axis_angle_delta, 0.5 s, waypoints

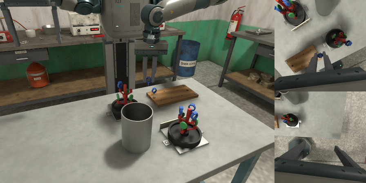R 471 -441 298, 0 0 -100, 0 -100 0, 128. L 563 -35 131, -1 0 -100, -28 -96 0, 23. Base. Camera 1206 -316 480, -81 29 -51, 32 95 2

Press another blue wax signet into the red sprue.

right position: 0.0 0.0 0.0; rotation: 0.21 -0.97 0.09 0.1
left position: 4.0 -11.7 2.1; rotation: -0.04 -0.11 -0.99 7.5; gripper: 0.0
base: 0.0 0.0 0.0
